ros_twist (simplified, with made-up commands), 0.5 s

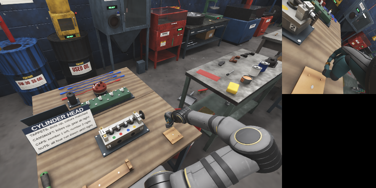R 356 -310 69, -1 -1 -100, 96 -28 -1, 3, tips 15 27 91, 16 48 92, 6 37 55. Base. Camera 10 111 754, 64 -41 -65, -54 -84 0

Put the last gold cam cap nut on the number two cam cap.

twist: {linear: {x: 0.067, y: 0.099, z: 0.080}, angular: {x: 0.00, y: -0.01, z: -0.72}}
gripper: {position: 0.000}
thumb: {thumb_x: 0.000, thumb_y: 0.000, thumb_z: 0.000}
index: {index_x: 0.000, index_y: 0.000, index_z: 0.000}
middle: {middle_x: 0.000, middle_y: 0.000, middle_z: 0.000}
cmd_vel: {linear: {x: 0.000, y: 0.000}, angular: {z: 0.000}}
